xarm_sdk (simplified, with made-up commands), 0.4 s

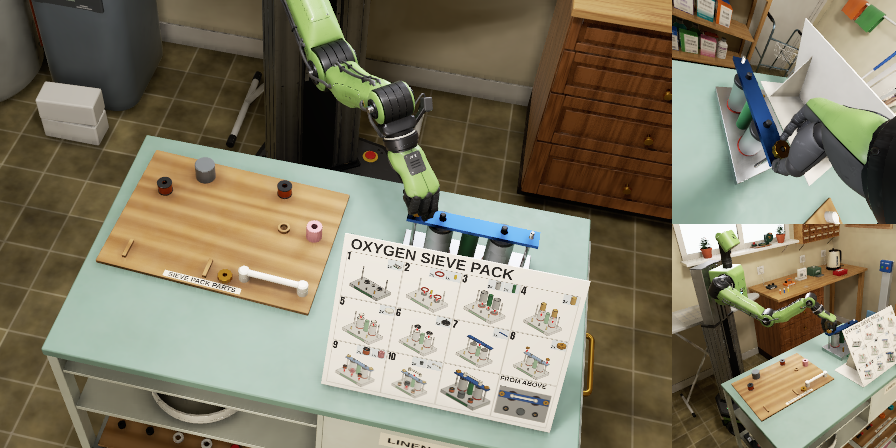R 712 -89 153, 0 0 -100, 99 17 0, 20, tips 14 23 125, 17 70 126, 7 45 70, -10 42 62. Base. Camera 1708 -687 1500, -58 25 -78, 35 94 4
arm.set_servo_cartesian([711.5, -88.9, 153.1, -179.9, -0.1, 99.5])
arm.set_gripper_position(174)
arm.move_thumb(13.8, 23.1, 124.7)
arm.move_index(17.4, 70.3, 125.9)
arm.move_middle(6.7, 45.3, 69.7)
arm.move_ring(-9.9, 42.3, 62.4)
base.move(0.0, 0.0, 0.0)

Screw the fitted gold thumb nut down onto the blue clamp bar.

arm.set_servo_cartesian([711.6, -89.2, 153.1, -179.8, 0.0, 99.4])
arm.set_gripper_position(19)
arm.move_thumb(1.8, 35.8, 124.9)
arm.move_index(29.9, 57.1, 125.0)
arm.move_middle(6.6, 45.2, 68.9)
arm.move_ring(-9.9, 42.3, 62.5)
